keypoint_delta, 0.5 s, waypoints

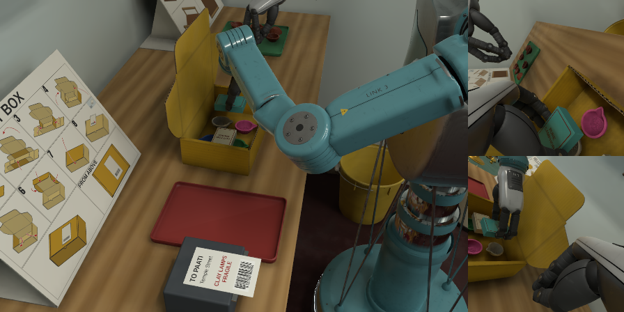R 61 526 1125, -16 98 -7, -90 -17 -40, 0, tips 14 39 124, 21 49 125, 4 49 125. L -4 598 945, -23 97 6, -22 0 -98, 44, tips 15 -16 124, 21 -75 125, 4 -75 125. Base. Camera 700, 0 64 77, 100 0 0

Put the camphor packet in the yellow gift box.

R500500500t500503499i500502500m500500500 L504556514503501515497501487t500491499i500505500m500503499 B500500500
